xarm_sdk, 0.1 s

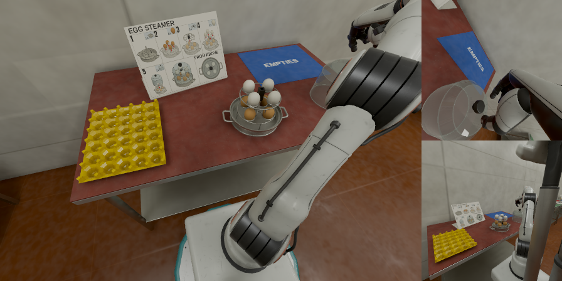R 509 -607 224, 0 -46 -89, 100 1 0, 33, tips 21 29 177, 22 104 178, 9 62 105, -14 57 94, -30 55 85. Base. Camera 12 134 566, 58 -16 -80, -27 -96 0
arm.set_servo_cartesian([508.8, -606.6, 224.3, -179.7, 27.1, 90.9])
arm.set_gripper_position(205)
arm.move_thumb(21.1, 28.8, 176.6)
arm.move_index(21.6, 104.0, 178.4)
arm.move_middle(9.2, 61.8, 105.0)
arm.move_ring(-14.0, 56.7, 93.7)
arm.move_little(-30.0, 55.5, 85.1)
base.move(0.0, 0.0, 0.0)

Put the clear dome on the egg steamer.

arm.set_servo_cartesian([510.5, -608.1, 221.3, -179.9, 27.9, 90.3])
arm.set_gripper_position(204)
arm.move_thumb(20.8, 28.0, 176.6)
arm.move_index(21.5, 103.8, 178.4)
arm.move_middle(9.2, 61.9, 105.3)
arm.move_ring(-13.7, 56.7, 94.3)
arm.move_little(-29.5, 55.4, 85.0)
